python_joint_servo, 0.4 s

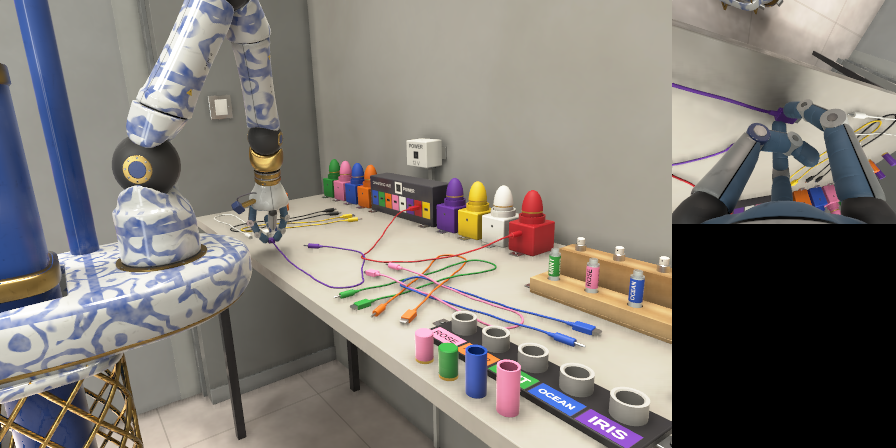R joints 26 26 50 143 -28 13 -32, 334 156 38, 5 25 -97, 19 95 26, 20, tips 0 28 102, 13 1 144, -13 1 145. Torso joints 553. Base. Camera -71 -895 360, 47 84 -26, 86 -50 -7
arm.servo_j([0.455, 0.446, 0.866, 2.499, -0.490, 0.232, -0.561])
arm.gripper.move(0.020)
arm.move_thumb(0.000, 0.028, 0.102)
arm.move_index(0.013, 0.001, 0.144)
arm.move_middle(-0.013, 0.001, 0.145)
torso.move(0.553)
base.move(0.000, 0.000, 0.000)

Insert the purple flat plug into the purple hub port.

arm.servo_j([0.608, 0.402, 1.016, 2.437, -0.370, 0.335, -0.574])
arm.gripper.move(0.006)
arm.move_index(-0.006, 0.000, 0.135)
arm.move_middle(0.005, 0.000, 0.135)
